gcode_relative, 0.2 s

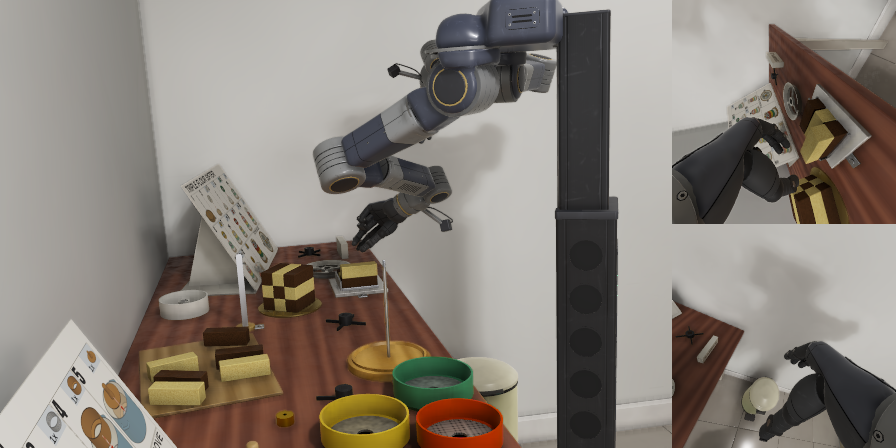R 319 -406 346, 12 5 -99, 29 -96 -2, 96, tips 15 -12 123, 21 106 124, 4 106 125, -13 107 122, -28 104 102. L 398 -105 118, 63 46 -63, -55 83 5, 41, tips 15 -19 124, 24 -75 125, 6 -75 125, -10 -39 62, -22 -40 56. Base. Camera -161 1474 515, 36 -91 -20, -93 -35 -7

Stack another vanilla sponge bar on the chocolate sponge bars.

T1 G91 G1 X0.1 Y0.3 Z0.1
T2 G91 G1 X13.6 Y38.8 Z24.1 A-0.7 B0.7 C0.7 S46.0
T2 M100 (thumb) -0.1 2.6 0.0
T2 M100 (index) -0.3 -1.5 -0.2
T2 M100 (middle) 0.0 -2.6 0.1
T2 M100 (ring) 0.0 -0.9 0.1
T2 M100 (little) 0.0 0.0 1.1
